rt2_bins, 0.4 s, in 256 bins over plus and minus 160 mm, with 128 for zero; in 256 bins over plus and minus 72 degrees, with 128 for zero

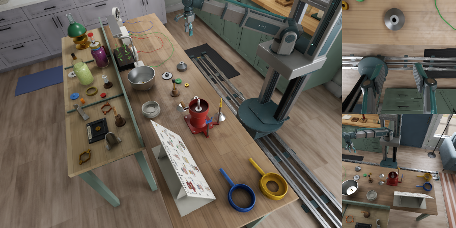R 596 -375 293, 0 0 -100, 5 -100 0, 52. Camera 1167 917 1071, -16 -62 -77, -93 36 -9

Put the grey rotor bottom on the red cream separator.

0 180 141 79 128 128 134 117
